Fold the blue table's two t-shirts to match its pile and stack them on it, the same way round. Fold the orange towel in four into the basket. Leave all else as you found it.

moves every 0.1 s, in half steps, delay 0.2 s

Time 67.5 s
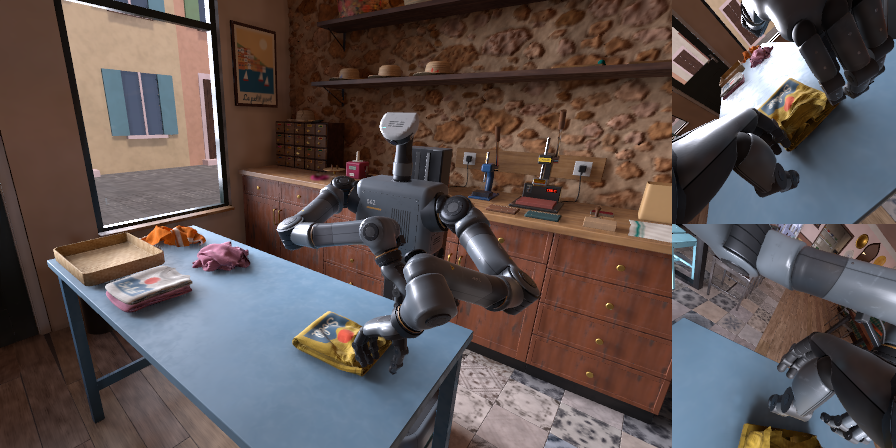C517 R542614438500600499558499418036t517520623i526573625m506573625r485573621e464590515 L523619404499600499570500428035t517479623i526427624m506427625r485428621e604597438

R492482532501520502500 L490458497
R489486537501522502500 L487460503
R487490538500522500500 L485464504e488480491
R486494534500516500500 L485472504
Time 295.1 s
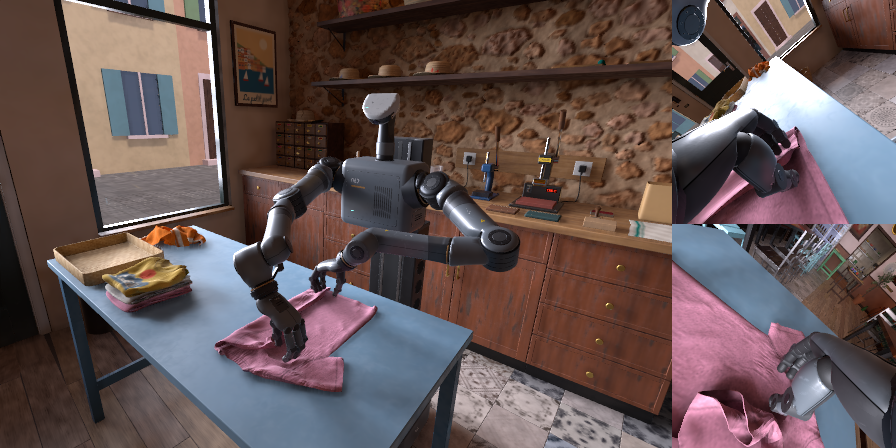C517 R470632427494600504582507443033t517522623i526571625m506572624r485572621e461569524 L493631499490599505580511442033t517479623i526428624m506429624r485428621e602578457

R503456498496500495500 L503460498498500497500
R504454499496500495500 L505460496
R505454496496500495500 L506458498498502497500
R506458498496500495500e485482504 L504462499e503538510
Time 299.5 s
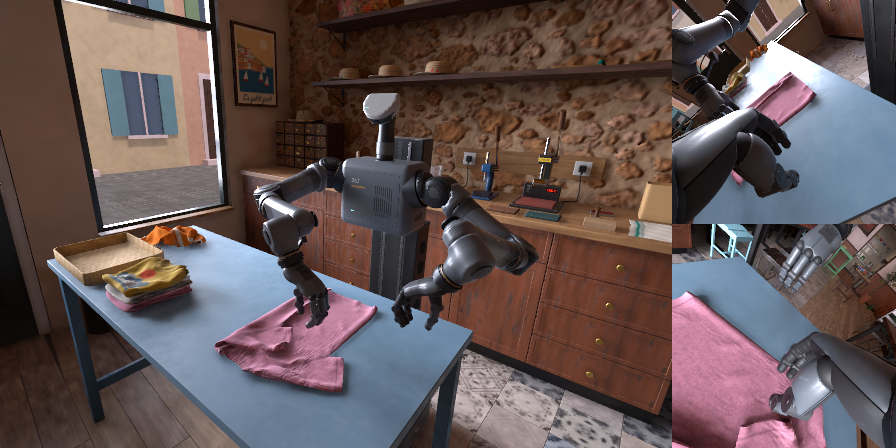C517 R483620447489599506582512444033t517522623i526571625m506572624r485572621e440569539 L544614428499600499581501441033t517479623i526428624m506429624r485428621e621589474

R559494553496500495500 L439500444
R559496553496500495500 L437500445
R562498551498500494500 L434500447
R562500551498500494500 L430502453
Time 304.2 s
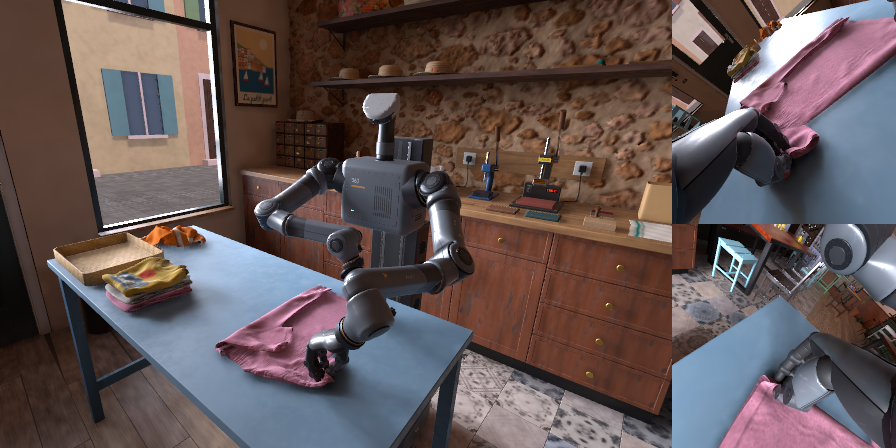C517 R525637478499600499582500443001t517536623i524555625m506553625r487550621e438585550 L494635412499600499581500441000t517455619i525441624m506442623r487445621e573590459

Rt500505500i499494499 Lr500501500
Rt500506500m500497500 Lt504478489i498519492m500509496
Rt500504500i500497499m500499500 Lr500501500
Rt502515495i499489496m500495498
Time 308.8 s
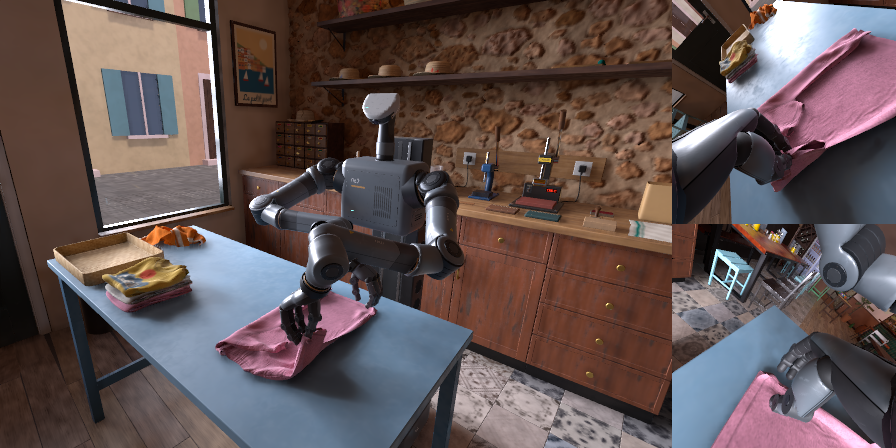C517 R521629480503600497582496443035t516521624i526572625m506572625r485571621e433582554 L481618421513599488580483442000t517456620i525442625m506443624r487448621e565585457

R508502497
R503500498
hold
hold
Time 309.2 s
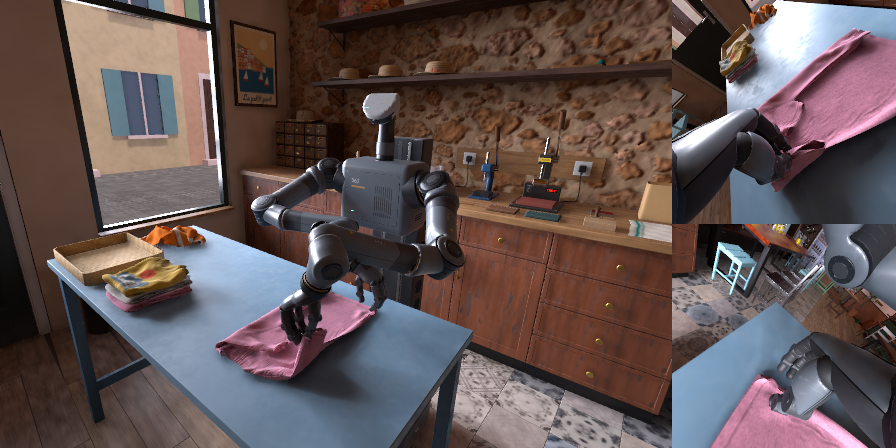C517 R523630478500600499582499443033t517522624i526571625m506572625r485572621e435582551 L481618421513599488580483442000t517456620i525442625m506443624r487448621e565585457

hold
R501514502
R501530502
R501536502
R500534500
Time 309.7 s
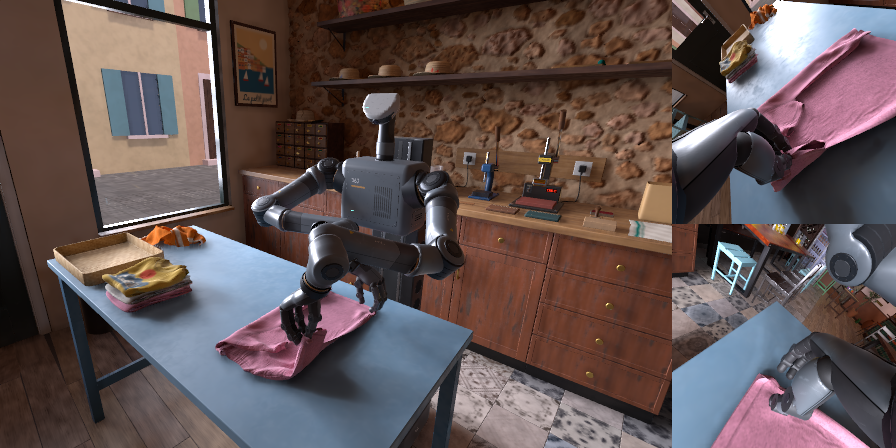C517 R523634479500600499582499443033t517522624i526571625m506572625r485572621e436583551 L481618421513599488580483442000t517456620i525442625m506443624r487448621e565585457

R500520500
R501506502
hold
hold
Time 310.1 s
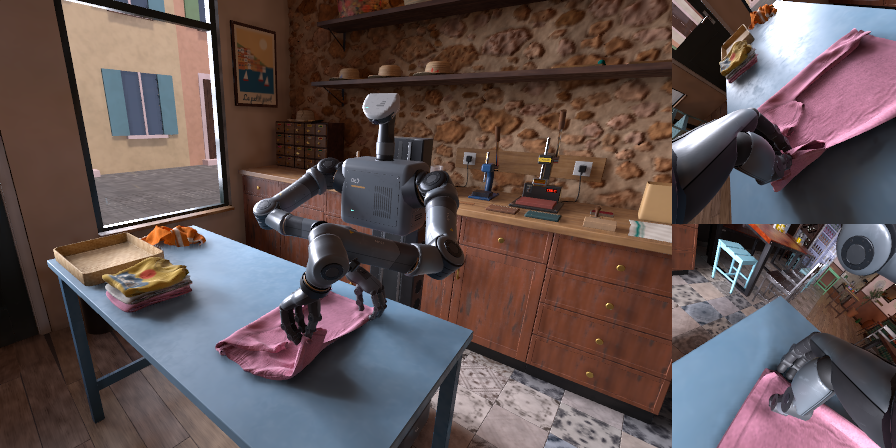C517 R523637479500600499582499443034t516522623i526571625m506572625r485572621e437585552 L481618421513599488580483442000t517456620i525442625m506443624r487448621e565585457

hold
R498504501t500505500i500495500m500494500r500495500
R497504502500500500500
R495504504i499495500m500494500r500495500
R495504504t501505500i499495500m500494500r500494500
R495504504i499495500m500494500r500495500
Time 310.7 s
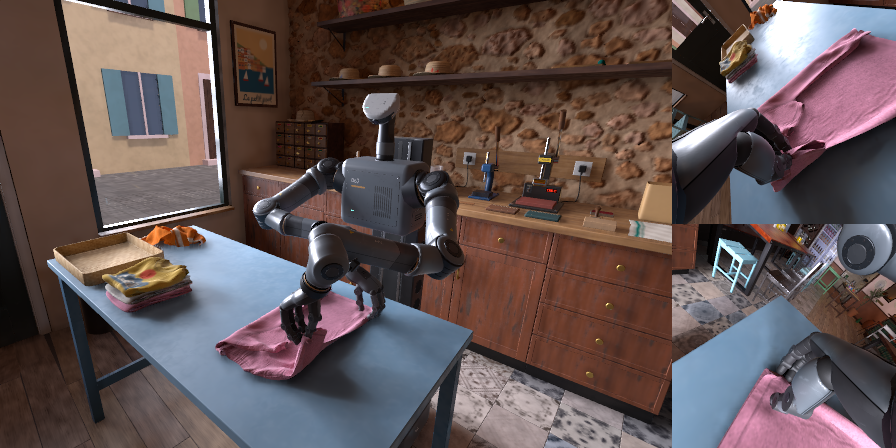C517 R522637479500600499582500443024t516525623i525566625m506565625r486566621e436585552 L481618421513599488580483442000t517456620i525442625m506443624r487448621e565585457

R495504504t501504500i499494500m500494499r501494500
R495504504t500504500i499494500m500494499r501494500
R495504504t500504500i499494500m500494500r501494500
R495504504t500504500i499494500m500495500r501494500
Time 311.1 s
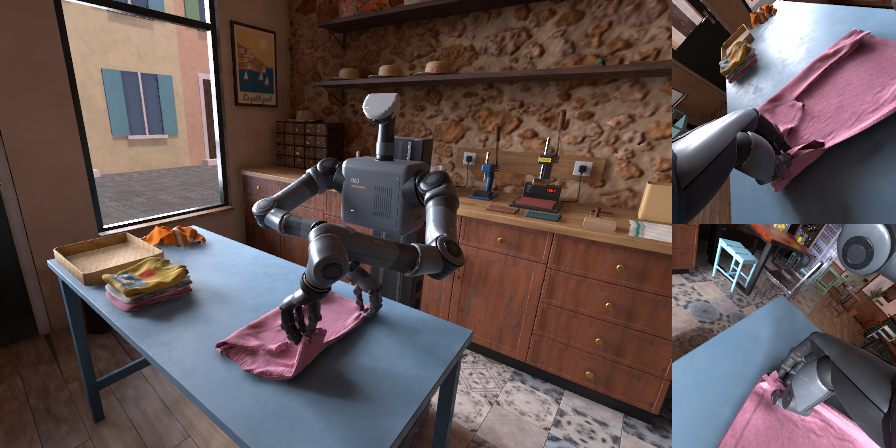C517 R522637480500600499582500443012t516530623i525559625m506558624r486559621e436585553 L481618421513599488580483442000t517456620i525442625m506443624r487448621e565585457

R495504504t500504500i499494500m500495500r501494500
R495504504t500504500i499493499m500494499r501494500
R495504504t500505500i499493499r501494499
R495504504t501505500m500494500r500495499
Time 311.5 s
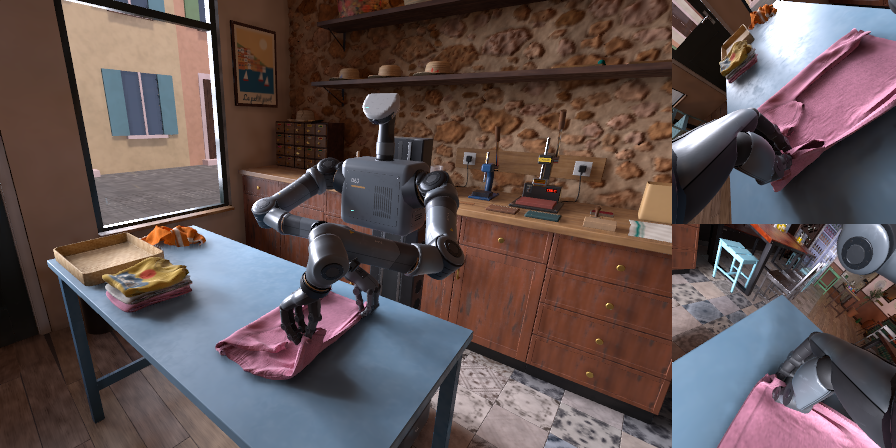C517 R521637480500600499582499443003t516534623i524553625m506553625r487553622e435585554 L481618421513599488580483442000t517456620i525442625m506443624r487448621e565585457

R495504504t501506500
Rt501508498i499493498m500497498
Rt503523492i499485494m500493496
Rt505535484i498478490m500488493
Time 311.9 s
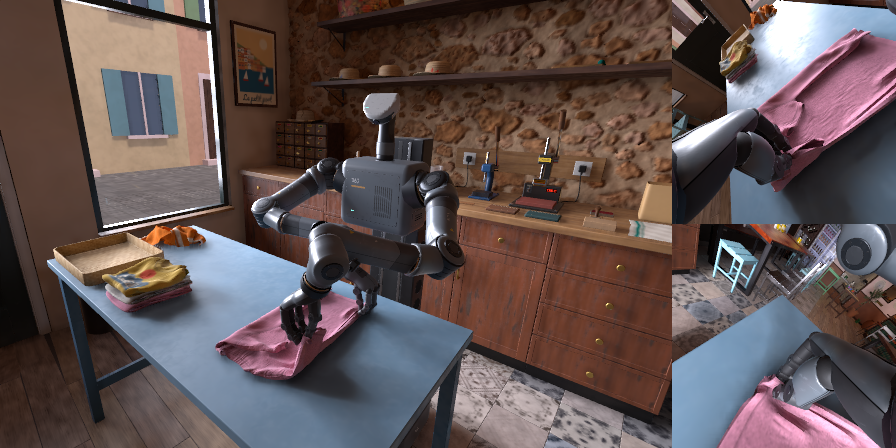C517 R520637481500600499582499443000t516534624i524552625m506551626r487548621e434585555 L481618421513599488580483442000t517456620i525442625m506443624r487448621e565585457

Rt505537482i498477489m500487493
Rm500487493
hold
Rt506537482
hold
R497502502m500486493
R492490503496500495500
R489478506494500489500
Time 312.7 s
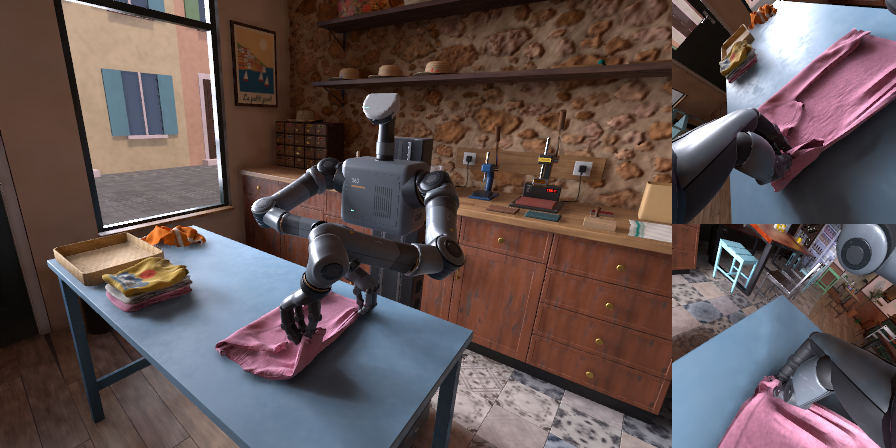C517 R520637481500600498582499443000t516535624i524551625m506551626r487548621e434585555 L481618421513599488580483442000t517456620i525442625m506443624r487448621e565585457

R487474510493500488500
R486476511490500487500
R484482512490500487500
R483486513491500489500
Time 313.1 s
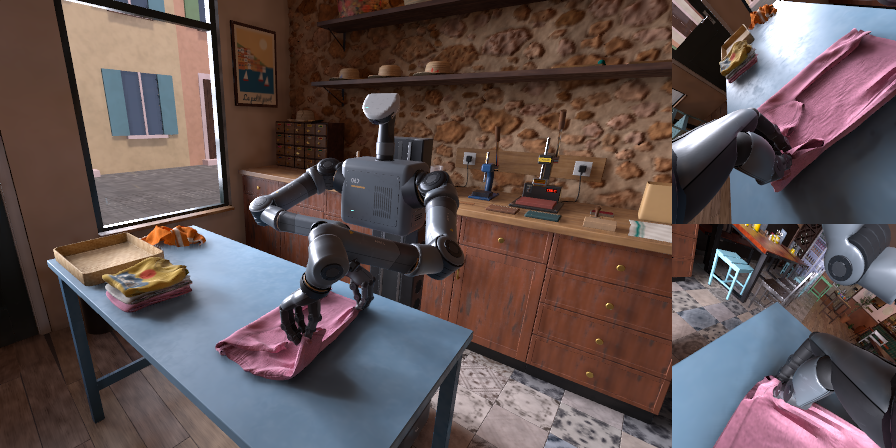C517 R517632483510599492582487443000t516535624i524551625m506551626r487548621e431584562 L481618421513599489580483442000t517456620i525442625m506443624r487448621e565585457

R487492510
R495498504499500498500
hold
hold
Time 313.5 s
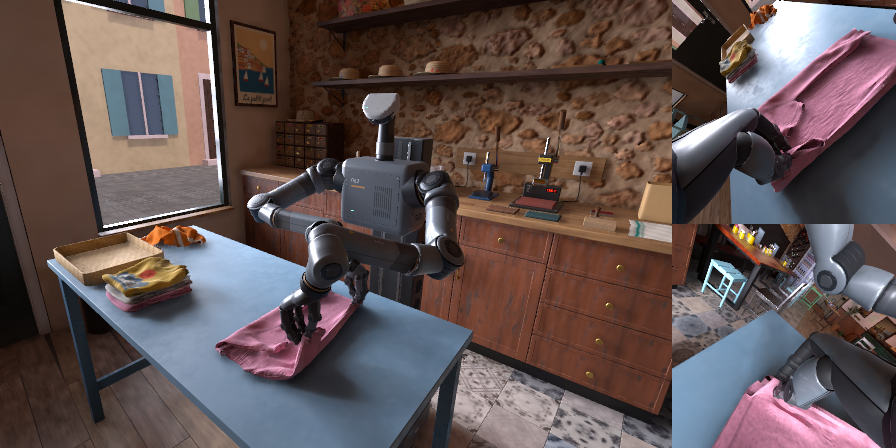C517 R515630484514598489581482444000t516535624i524551625m506551626r487548621e428584567 L481618421513599488580483442000t517456620i525442625m506443624r487448621e565585457

hold
R498500501499500498500 L489498509498500497500
R496500501498500494500 L475496517496500495500
R492500503495500491500e492496519 L461496525495500494500
